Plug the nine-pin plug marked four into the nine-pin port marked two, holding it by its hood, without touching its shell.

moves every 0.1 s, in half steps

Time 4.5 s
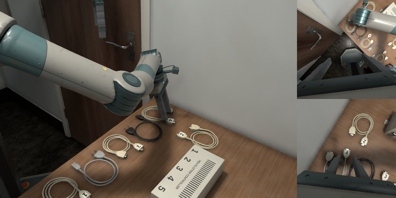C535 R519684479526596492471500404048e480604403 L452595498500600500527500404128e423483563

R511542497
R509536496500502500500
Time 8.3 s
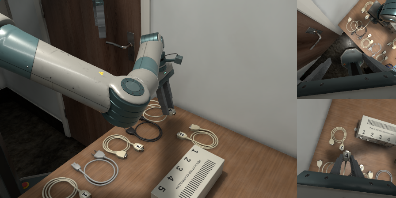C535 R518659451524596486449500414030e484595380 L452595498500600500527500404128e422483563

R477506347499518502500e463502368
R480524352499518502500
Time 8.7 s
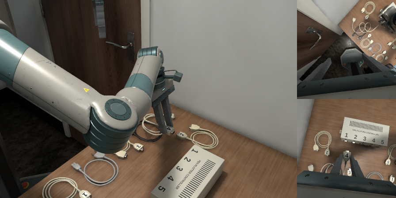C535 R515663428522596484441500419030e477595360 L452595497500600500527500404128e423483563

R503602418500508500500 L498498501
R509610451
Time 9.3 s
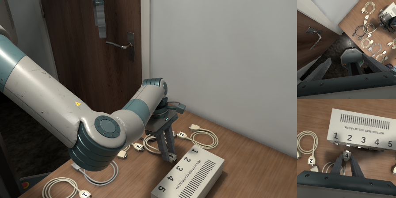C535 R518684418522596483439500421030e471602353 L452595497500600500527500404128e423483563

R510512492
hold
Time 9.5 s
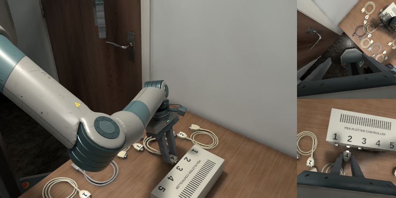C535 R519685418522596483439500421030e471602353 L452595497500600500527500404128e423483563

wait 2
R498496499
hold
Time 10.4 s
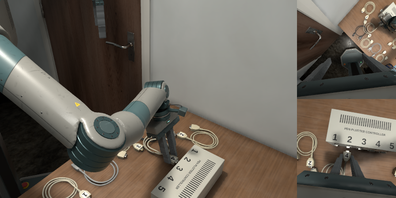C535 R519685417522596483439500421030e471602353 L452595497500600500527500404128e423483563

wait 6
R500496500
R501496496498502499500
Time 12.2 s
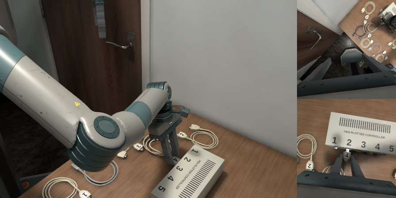C535 R522685416522596483438500421030e471601353 L452595497500600500527500404128e423483563

R508496492
R511496490
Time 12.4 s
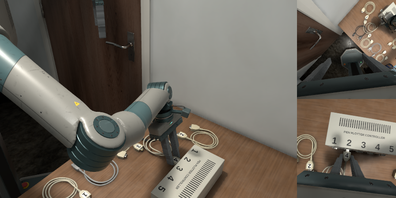C535 R522685416522596483439500421030e471601352 L452595498500600500527500404128e422483563

R513496489
R516496488
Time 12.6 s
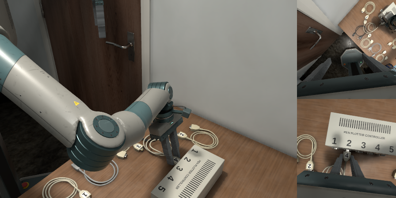C535 R522685415521596483439500421030e471601352 L452595498500600500527500404128e423483563

R516498486
R518498486
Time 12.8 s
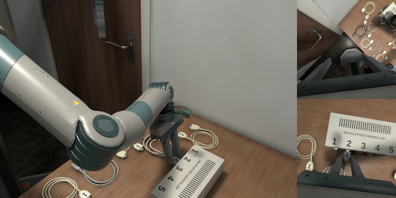C535 R522685415521596484438500421030e471601352 L452595498500600500527500404128e423483563

R519498484
R519498484
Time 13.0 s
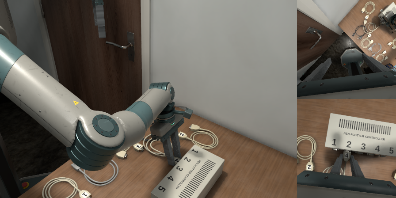C535 R523685415521596484439500421030e471601352 L452595498500600500527500404128e423483563

R519498484
R501498498499500498500
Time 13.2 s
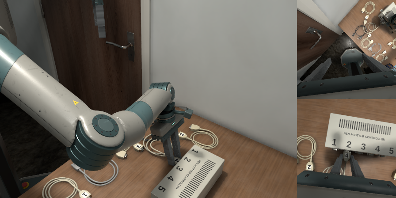C535 R523685415520597484439500421030e471600352 L452595498500600500527500404128e423483563

hold
hold
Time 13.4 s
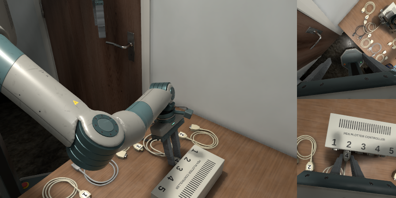C535 R523685415521596484439500421030e471601352 L452595498500600500527500404128e423483563

hold
hold
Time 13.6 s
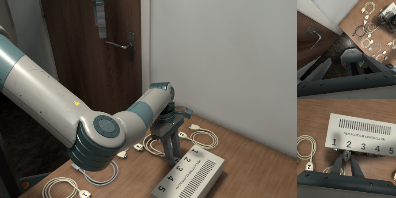C535 R523685415521596483439500421030e471601352 L453595497500600500527500404128e423483563

hold
R498496499499500496500
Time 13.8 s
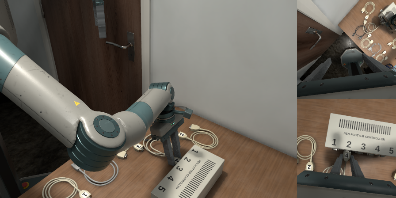C535 R523685415521596483439500421030e471601352 L452595497500600500527500404128e423483563

R496496501 L498498499
R495496503
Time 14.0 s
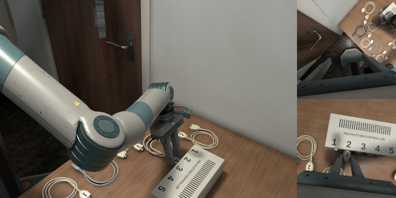C535 R523685415522596483439500421030e471601352 L452595497500600500527500404128e423483563

R493496504
L496498501
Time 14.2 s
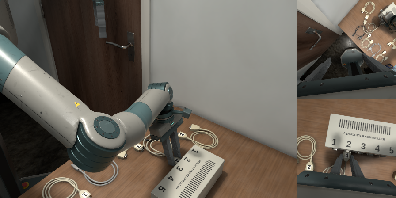C535 R523685415523596483439500421030e471601352 L453595497500600500527500404128e423483563

hold
hold
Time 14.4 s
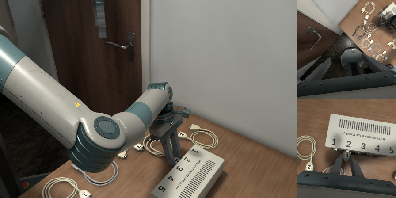C535 R523685415523596483439501421030e471601352 L452595497500600500527500404128e423483563

R495496503
R496496501499500502518
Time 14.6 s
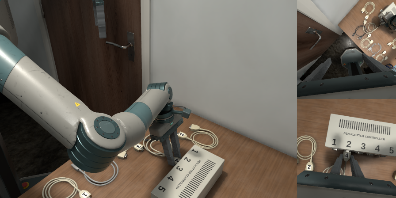C535 R523685415523596483439501421030e471601352 L452595497500600500527500404128e423483563

hold
hold
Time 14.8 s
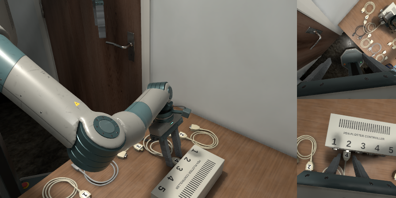C535 R522685415522596483439500421048e471601352 L452595497500600500527500404128e422483563

hold
R499496502
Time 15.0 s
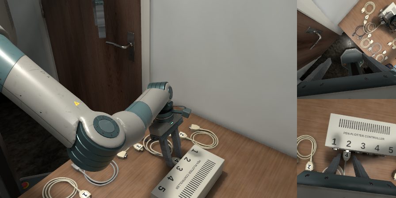C535 R522685415522596483439500421048e471601352 L452595497500600500527500404128e422483563

R497486503
R492468506
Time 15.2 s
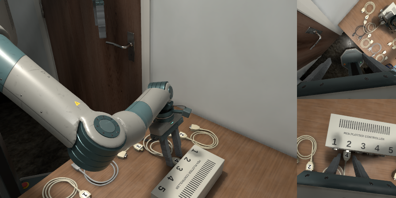C535 R522684415522596483439500421048e471601352 L452595497500600500527500404128e423483563

R485444510
R477422517
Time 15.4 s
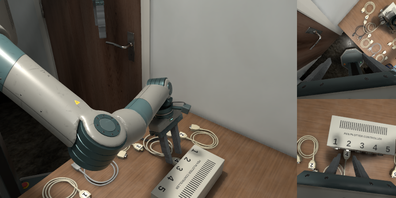C535 R521680416522596483439500421048e471599352 L452595497500600500527500404128e423483563

R469402523
R464390527
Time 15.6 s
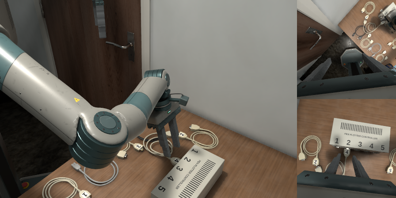C535 R519672418522596483439500421048e472597351 L452595497500600500527500404128e423483563

R464394527
R467406524
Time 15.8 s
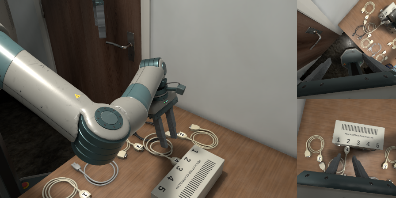C535 R517664420522596483439500421048e474594351 L452595497500600500527500404128e423483563

R474428520
R481448516
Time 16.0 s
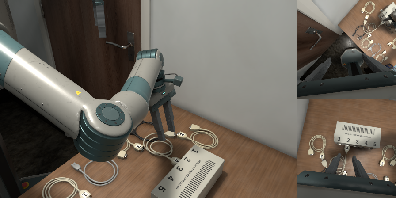C535 R515659421522596483439500421048e475592351 L452595497500600500527500404128e423483563

R487470509
hold
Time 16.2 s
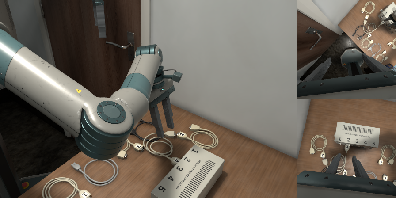C535 R514656422522596483439500421048e476591352 L452595497500600500527500404128e423483563

hold
hold
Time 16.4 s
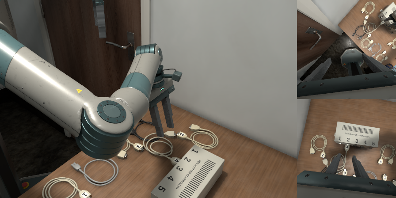C535 R514656422522596483439500421048e476591352 L452595497500600500527500404128e423483563

hold
hold
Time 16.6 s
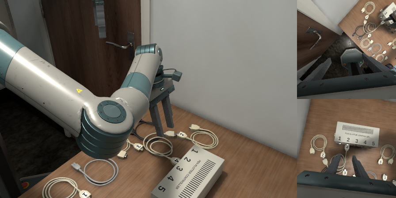C535 R514656422522596483439500421048e476591352 L452595497500600500527500404128e423483563

hold
hold
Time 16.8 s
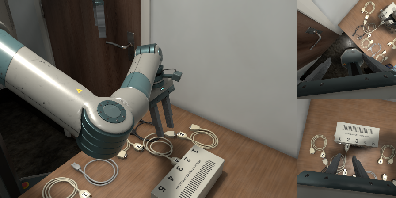C535 R514656422522596483439500421048e476591352 L452595497500600500527500404128e423483563

hold
hold
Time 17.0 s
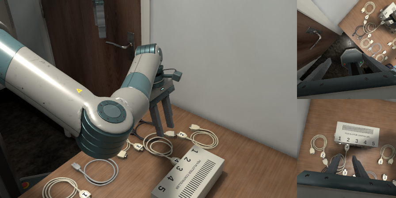C535 R514656422522596483439500421048e476591352 L452595497500600500527500404128e423483563

done
